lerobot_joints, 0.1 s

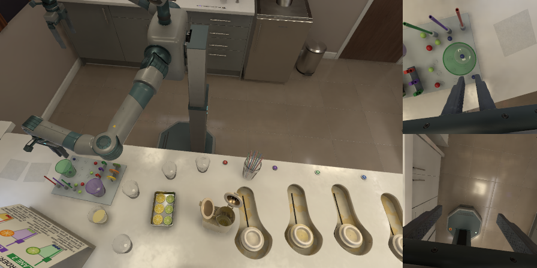R joints 112 12 -90 79 -70 98 -112, 621 1 396, 0 0 -100, 0 -100 0, 128. L joints 50 74 -47 94 80 -94 -85, 531 590 125, 1 0 -100, 98 -18 1, 24. Torso joints 845. Base. Camera -222 1100 1202, 4 -55 -83, -100 -9 1
{"right_j1.pos": 111.9, "right_j2.pos": 12.3, "right_j3.pos": -90.4, "right_j4.pos": 79.2, "right_j5.pos": -69.7, "right_j6.pos": 98.0, "right_j7.pos": -111.7, "right_grip.pos": 100, "left_j1.pos": 50.1, "left_j2.pos": 74.1, "left_j3.pos": -47.5, "left_j4.pos": 93.9, "left_j5.pos": 79.8, "left_j6.pos": -93.8, "left_j7.pos": -85.1, "left_grip.pos": 19, "t1.pos": 845.0, "forward.pos": 0.0, "left.pos": 0.0, "turn_left.pos": 0.0}

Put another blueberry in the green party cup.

{"right_j1.pos": 111.9, "right_j2.pos": 12.2, "right_j3.pos": -90.4, "right_j4.pos": 79.3, "right_j5.pos": -69.7, "right_j6.pos": 98.0, "right_j7.pos": -111.6, "right_grip.pos": 100, "left_j1.pos": 47.8, "left_j2.pos": 71.7, "left_j3.pos": -48.6, "left_j4.pos": 95.2, "left_j5.pos": 78.0, "left_j6.pos": -91.7, "left_j7.pos": -81.8, "left_grip.pos": 21, "t1.pos": 845.0, "forward.pos": 0.0, "left.pos": 0.0, "turn_left.pos": 0.0}
